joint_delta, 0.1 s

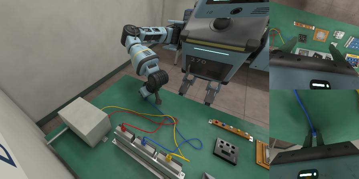R joints 137 29 -116 100 -82 97 -1, 483 -226 15, -17 -42 -89, 93 -37 0, 14. L joints 12 136 43 104 133 -90 40, 442 290 286, 0 0 -100, 0 100 0, 110. Torso joints 313. Base. Camera 936 49 536, -60 -46 -66, -58 81 -4

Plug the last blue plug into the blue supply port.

R498501497500495498500486 L499501500499500500500500 B500500500
